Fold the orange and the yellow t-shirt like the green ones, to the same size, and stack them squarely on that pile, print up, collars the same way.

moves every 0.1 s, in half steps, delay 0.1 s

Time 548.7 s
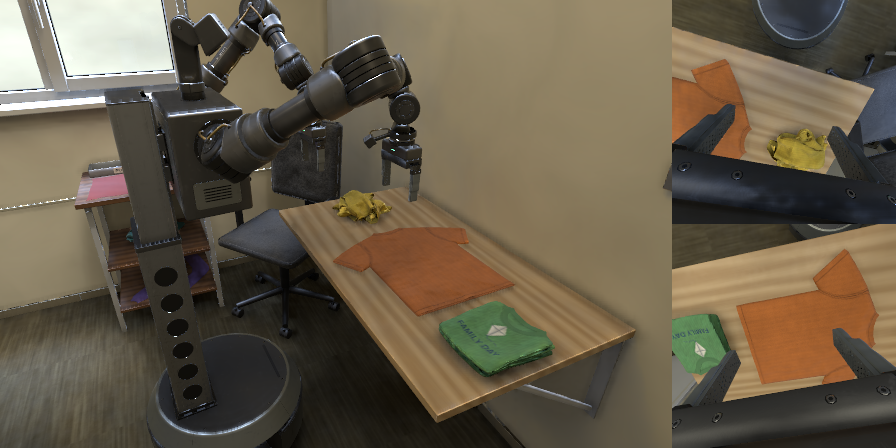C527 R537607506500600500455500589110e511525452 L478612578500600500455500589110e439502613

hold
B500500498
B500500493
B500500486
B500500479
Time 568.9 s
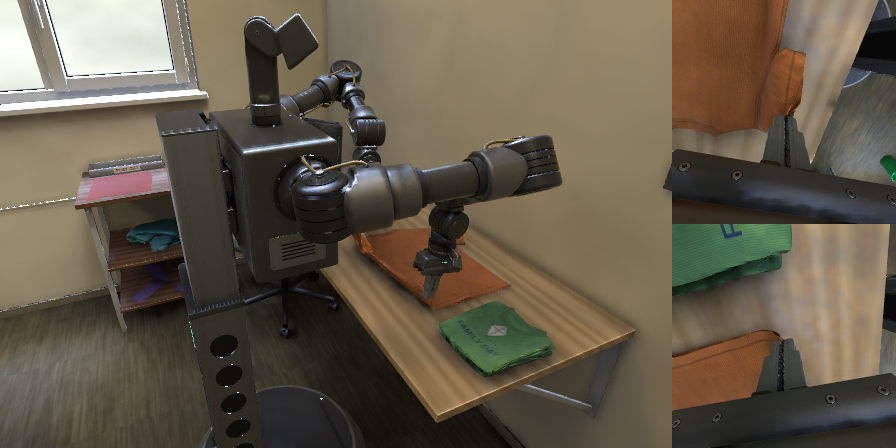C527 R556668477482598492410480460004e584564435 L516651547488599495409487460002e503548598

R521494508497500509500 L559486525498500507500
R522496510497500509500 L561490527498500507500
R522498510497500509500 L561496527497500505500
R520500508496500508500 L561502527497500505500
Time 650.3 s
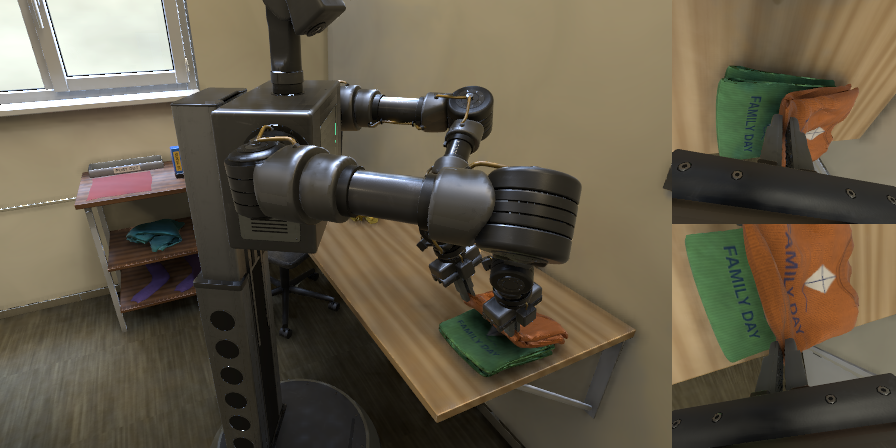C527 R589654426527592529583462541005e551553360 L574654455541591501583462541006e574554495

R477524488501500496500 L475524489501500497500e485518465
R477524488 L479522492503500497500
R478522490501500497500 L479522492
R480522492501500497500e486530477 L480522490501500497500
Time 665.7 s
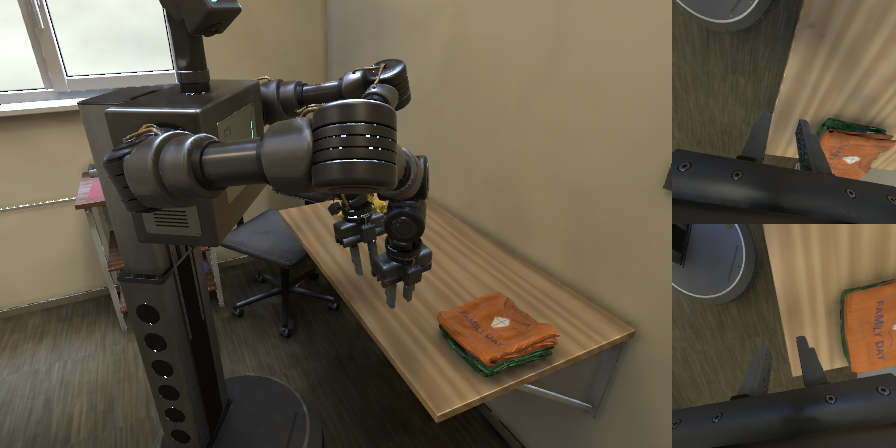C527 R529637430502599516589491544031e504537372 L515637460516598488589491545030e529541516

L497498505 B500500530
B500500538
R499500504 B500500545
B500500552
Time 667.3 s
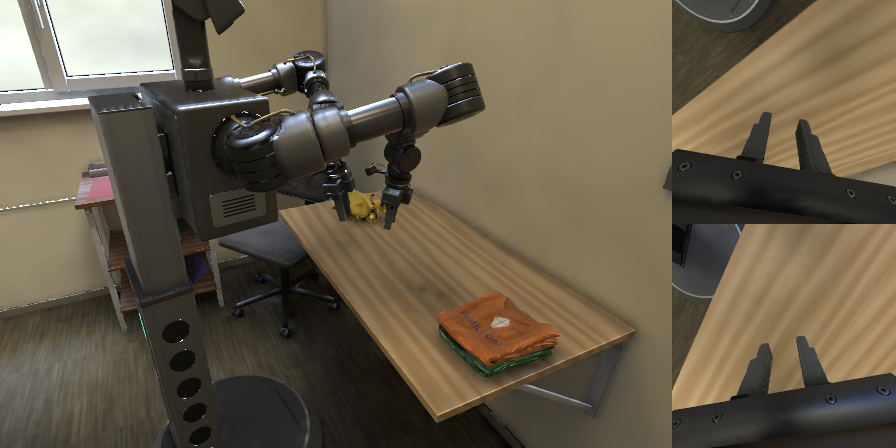C527 R532637523490599513535491593031e553537462 L502637534519598502535491593030e474541585

B500500569
B500500563
B500500557
B500500551
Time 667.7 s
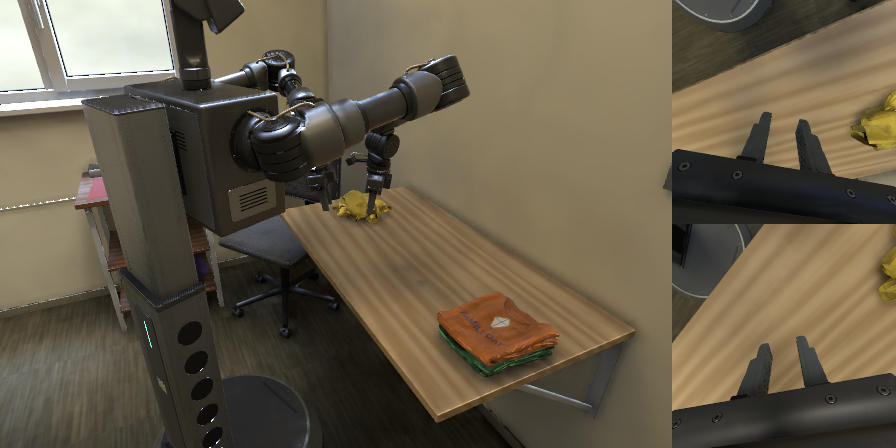C527 R521637547488599511515491598031e554537492 L488637552519598506515491598030e451542596

B500500545
R501500497 B500500536
L501500497 B500500528
B500500519
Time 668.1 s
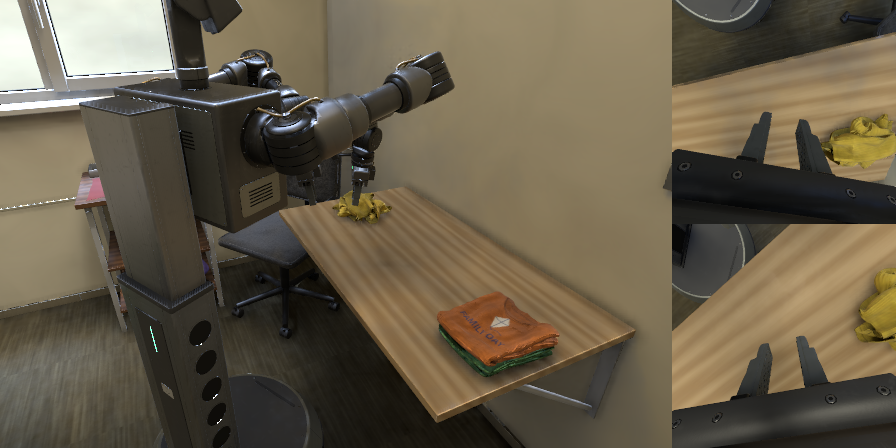C527 R509637562486599509500491600031e550537514 L476637562517598509500491600030e432542600

B500500510
R501500497 B503500501
B513500492
L503500501 B527500482
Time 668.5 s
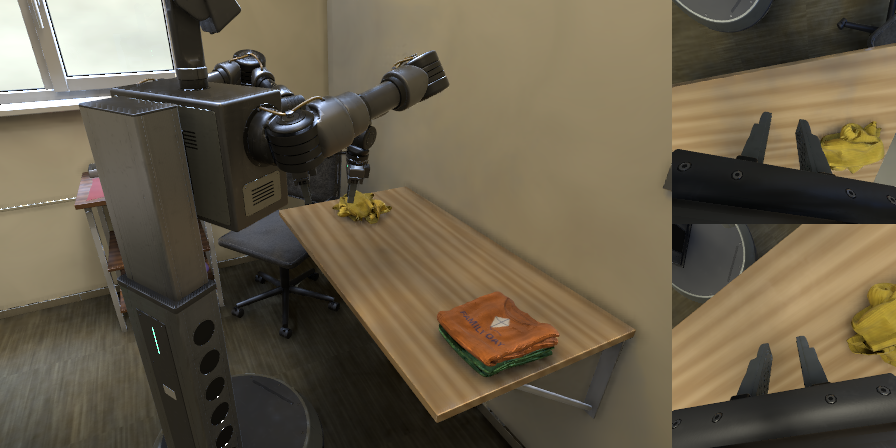C527 R508637565486599509498491600031e551537517 L475637564517598509498491600030e432542602

B540499474
R508506506 B550499467
R508504504 L508504504 B555498465
B557498463
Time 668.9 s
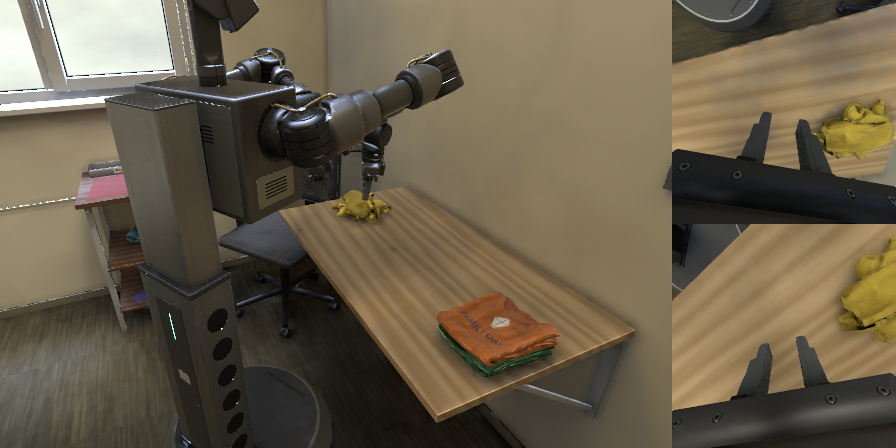C527 R526637572487599509506491599031e566537520 L493637574518598508506491599030e455542616

B556498465
B549499470
B538499476
B525499484
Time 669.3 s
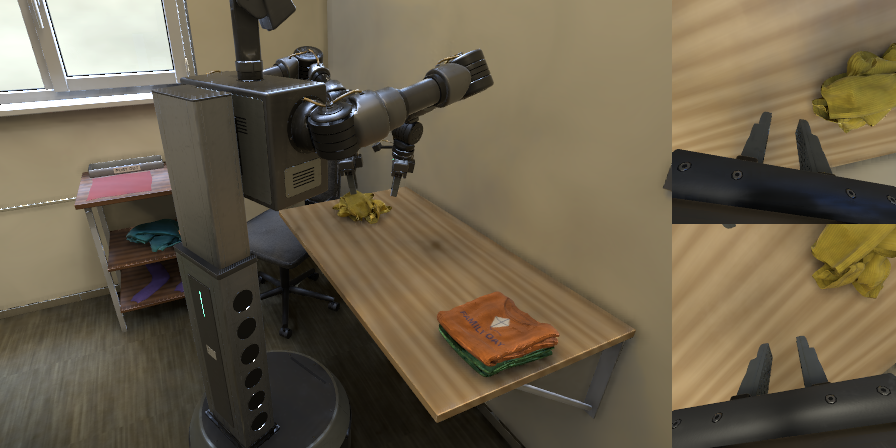C527 R547637578487599511515491598031e579537523 L514637583518598506515491598030e476542627

L492496496 B511500493
hold
L492496496
R496498501
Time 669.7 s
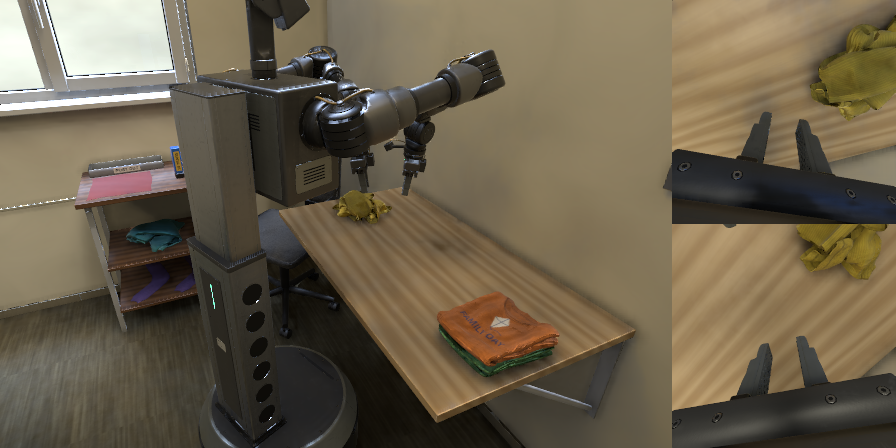C527 R553637579488599511518491598031e584537523 L520637586519598505518491598030e484542631

hold
hold
hold
hold
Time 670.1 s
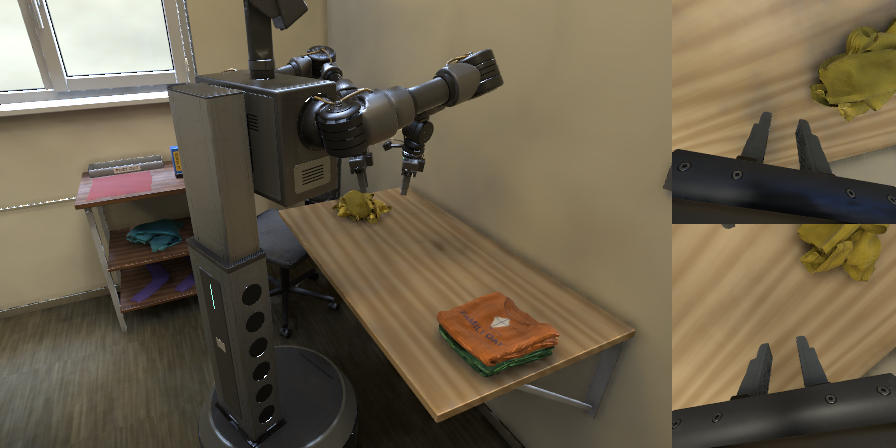C527 R553637580488599511518491598031e584537524 L521637586519598505518491598030e484542631

R497498499
hold
hold
R500500500500504500540 L497500503501504502520
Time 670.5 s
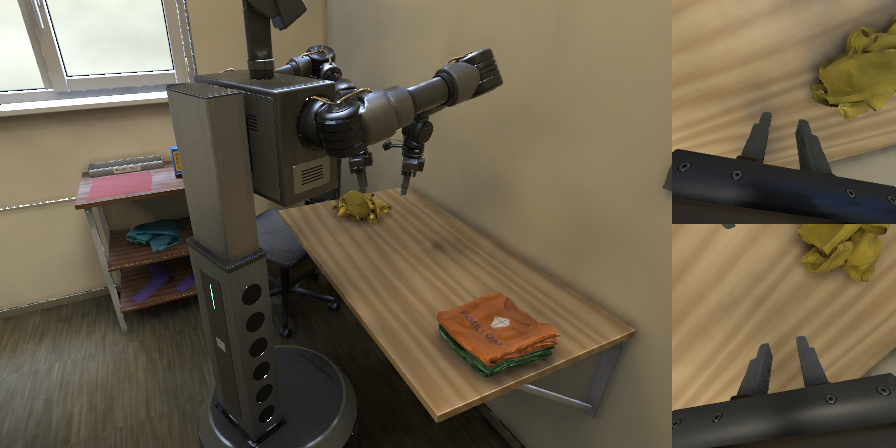C527 R553637580488599511518491598031e584537524 L520637586519598505518491598030e484542631

R497500499498510501500 L494498506501508502500
R496500499496516501500 L489494510503512501500
R496502499496520501500 L486494515503516503500
R497502499496526499500 L481494519502522506500
